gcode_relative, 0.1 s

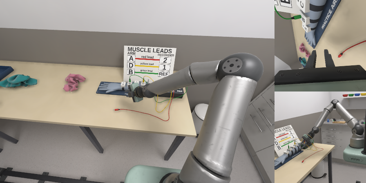R 537 277 124, 43 63 -64, -57 -37 -74, 23. Base. Head 6 47. Camera 12 158 717, 68 7 -73, 10 -99 0

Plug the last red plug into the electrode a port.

G91 G1 X-4.8 Y0.2 Z-3.3 A1.9 B3.3 C-0.1 S22.8
